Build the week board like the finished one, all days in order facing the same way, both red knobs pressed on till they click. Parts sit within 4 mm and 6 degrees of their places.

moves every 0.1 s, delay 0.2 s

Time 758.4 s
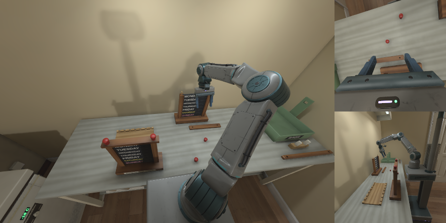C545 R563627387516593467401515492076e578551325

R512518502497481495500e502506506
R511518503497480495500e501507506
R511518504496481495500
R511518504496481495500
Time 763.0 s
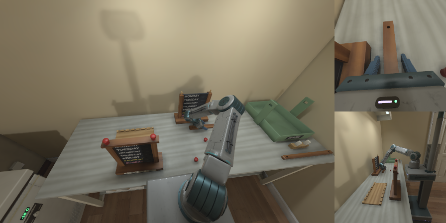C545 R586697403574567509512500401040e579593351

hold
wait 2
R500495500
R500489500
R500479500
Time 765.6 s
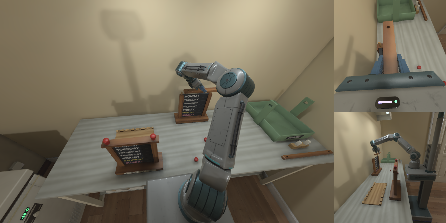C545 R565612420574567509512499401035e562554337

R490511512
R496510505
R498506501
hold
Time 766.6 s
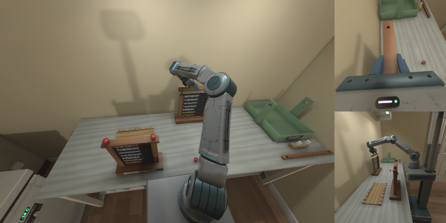C545 R558616428574567509512500401035e554562346

R501504499
R500505500
R500505500
R500505500
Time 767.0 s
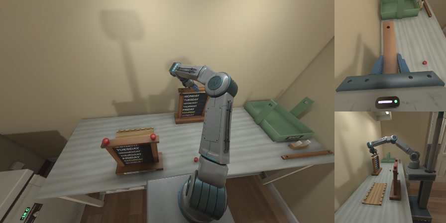C545 R558617427574566510513501401035e555562346

R500505500
R500505500
R499505500
R500505499
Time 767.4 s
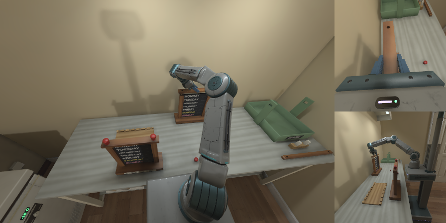C545 R558620427574566510513500401035e555563346

R500505499
R500505500
R500505500
R500505500
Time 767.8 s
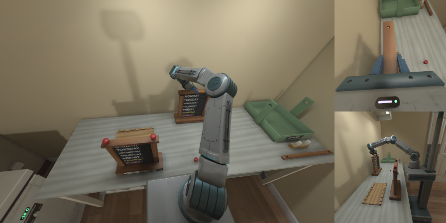C545 R558622427574566510513501401035e555563346

R500505500
R500505500
R500504500
R500502500
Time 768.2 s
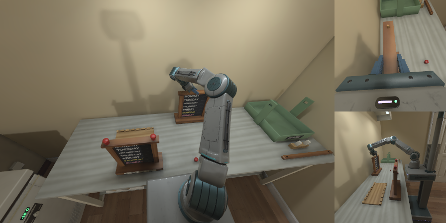C545 R558624427574566510513500401035e555564347

hold
R500501500
hold
R500501500500500500531
hold
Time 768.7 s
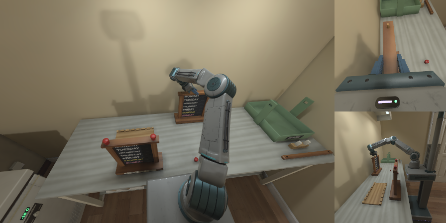C545 R558625427574566510513500401035e555565347

hold
hold
hold
hold
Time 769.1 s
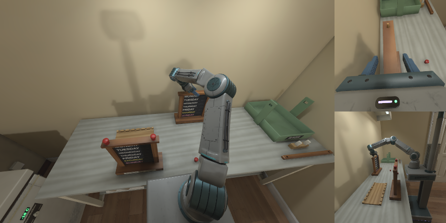C545 R558625427574566510513500401066e555565347

R496497499
R492492498
R485485497e494497499
R481481493
R482480484
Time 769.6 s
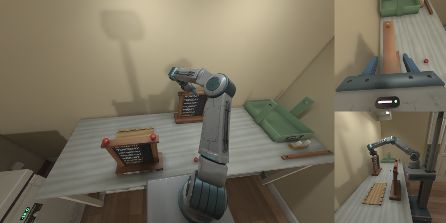C545 R556623427574566510513500401066e555564347

R487481473501501500500
R495488461502504500500
R501498453503507501497e513475475
R506512451503509501500e516481477
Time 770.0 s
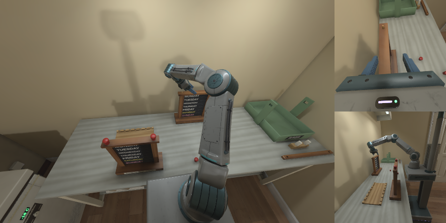C545 R549615419574566510512502401066e553558343

R509523453504512502500e514487483
R510534459503513502500e512496491
R511540464502514501500e511503499
R512546469500513501500e511511507
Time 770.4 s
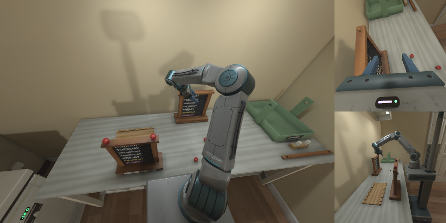C545 R552621400574567504499507400063e558550334

R513547472499513500500e511516512
R513549474497513500500e510522517
R512549476495513499500e509526519
R512550478494512499500e509530520
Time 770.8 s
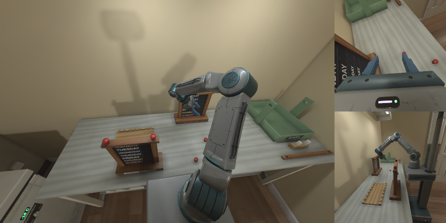C545 R558640387574567491481508402063e563553336

R513550479494510499500e510531519
R513549481496507499500e510530517
R512548482498504499500e510528514
R511542485e509525511
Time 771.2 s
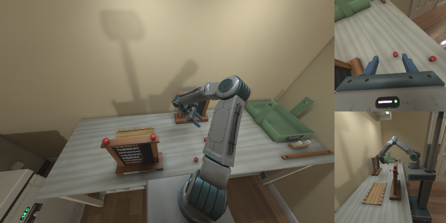C545 R563660378572564474466501406063e566565343

R510534488
R507522494
R504512497
hold
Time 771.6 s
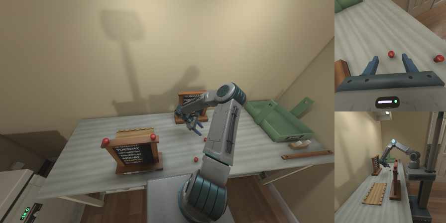C545 R567676373572564472464500407063e570575348

hold
R500500500
hold
R500501500
R503505498
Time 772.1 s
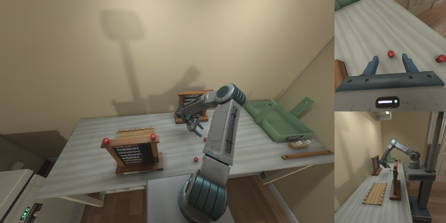C545 R568678372572564472464500407063e570577349

R508511497
R514521494
R519528493e511518503
R520530491e514520502
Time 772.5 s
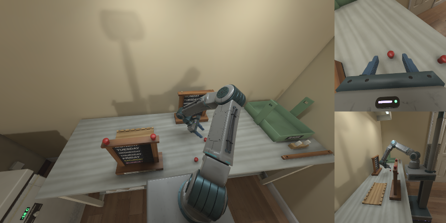C545 R570681372572564472464500407063e571578349

R518527492
R514522494500500500500
R511517496
R508510497
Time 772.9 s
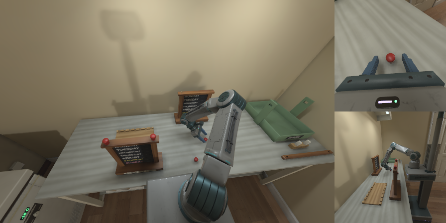C545 R578693369572564472464500407063e575585350

R504506498
hold
hold
hold
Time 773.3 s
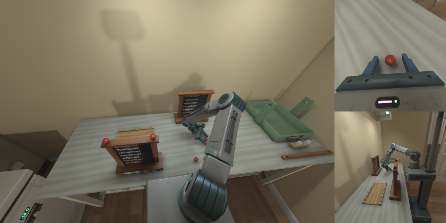C545 R580697368572564472464500407063e577588351

hold
R500500500500500500460
R500500500500500500460
R500500500500500500460
R500500500500500500490
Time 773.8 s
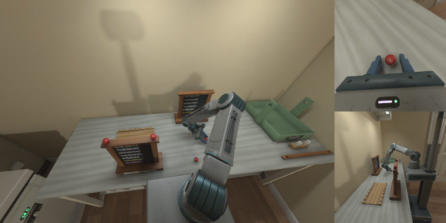C545 R580697368572564472464500407033e577588351

R500500500500500500490
R500500500500500500490
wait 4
R500495500
R500489500
R501478501500499500500e503483492
R502469504500497500500e503475488
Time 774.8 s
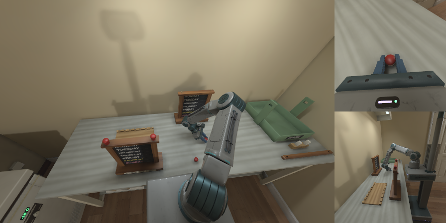C545 R580696368572564472464500407026e577588351

R503459510501494501500e501465483
R504453515501491501500e498461480
R504448520502488501500e497459477
R505448523502487500500e495461476
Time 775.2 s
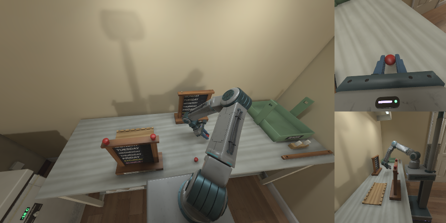C545 R581685369572564476468500405026e578578346

R506448525502486500500e494463476
R505448527501486500500e494466475
R505448528501486500500e494469475
R505450529501486500500e493473476
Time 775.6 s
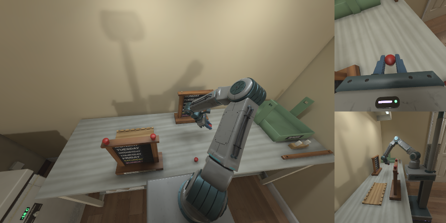C545 R583664378575566490485502401026e576562336

R505451531501486499500e493476478
R504451533501486499500e494480481
R503452534500486499500e495484484
R503453536500486499500e496487487
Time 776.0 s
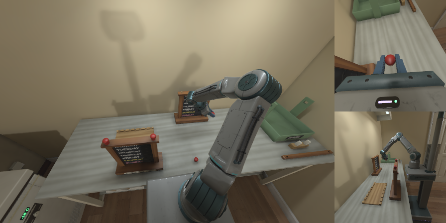C545 R585643390575566506505503400026e574550327

R503455538500486499500e497492491
R503457540500486499500
R503462544499486498500
R502468546499486498500
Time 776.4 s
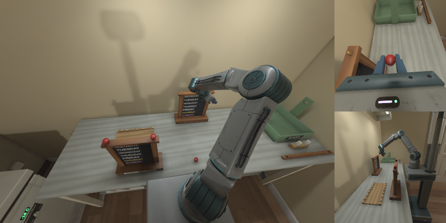C545 R585624405573565520524503403026e572545321

R501481546499486498500e503513515
R502494542499488499500e506517518
R501508531499491499500
R500515519500495500500
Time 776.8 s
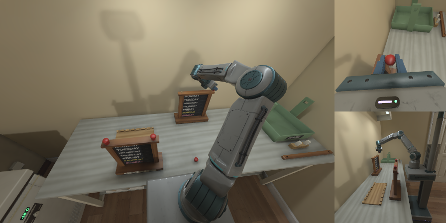C545 R586611423570564532542500409026e572547324

R499513508500497500500
R500507502500499500500
R500504499
R500502499
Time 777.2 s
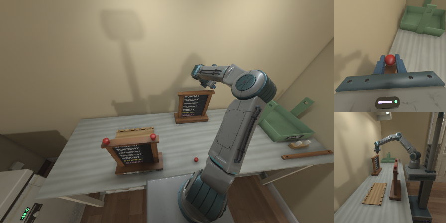C545 R586615432567564538550499414026e573553330

hold
hold
R500501500
R500503499
R500504499
